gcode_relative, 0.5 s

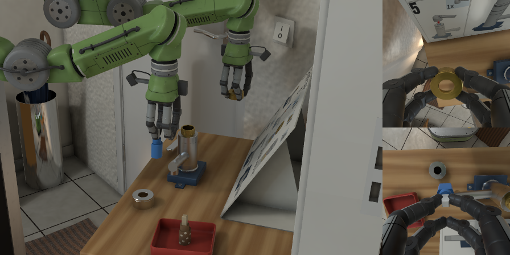R 498 -67 189, -1 -1 -100, 0 100 -1, 4, tips 18 -11 146, 18 9 146, -18 5 144, -18 -5 144. L 593 275 171, 0 0 -100, -18 -98 0, 21, tips 19 19 146, 18 -19 146, -18 -19 145, -18 20 146. Camera 890 -1191 777, -25 87 -43, 96 29 2

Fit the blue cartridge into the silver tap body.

T1 G91 G1 X26.3 Y116.5 Z33.6 A-0.1 B-0.3 C-0.6 S0.0
T1 M100 (thumb) -0.1 -2.3 1.3
T1 M100 (index) 0.0 3.0 2.1
T1 M100 (middle) 0.0 3.3 2.3
T1 M100 (ring) 0.0 -3.1 2.1
T2 G91 G1 X-0.2 Y0.4 Z0.0 A0.0 B0.0 C0.0 S6.5
